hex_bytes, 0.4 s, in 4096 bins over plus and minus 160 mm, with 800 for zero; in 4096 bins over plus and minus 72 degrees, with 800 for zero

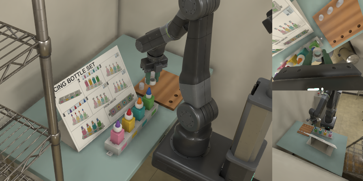R 137 1059 1301, 0 100 1, 89 0 47, 34. Base. Camera 1242, 4 65 76, 100 -6 0

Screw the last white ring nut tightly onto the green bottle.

76673D82F7FE8017A3FEF800800800
